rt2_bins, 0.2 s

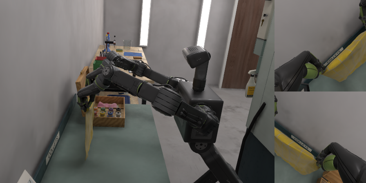R 585 -111 293, 5 15 -99, 99 12 7, 0, tips 14 40 125, 22 51 126, 6 53 126, -10 43 56, -22 42 51. L 587 141 302, 8 -2 -100, -98 18 -8, 0, tips 15 -45 124, 24 -49 125, 6 -46 125, -10 -43 56, -22 -42 51. Base. Camera 439 1202 792, -8 -93 -35, -100 6 7

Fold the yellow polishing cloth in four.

0 127 123 133 128 128 128 255 128 128 128 128 128 128 128 128 128 128 128 128 128 128 128 128 124 129 128 129 122 255 128 128 128 128 128 128 128 128 128 128 128 128 128 128 128 128 128 128
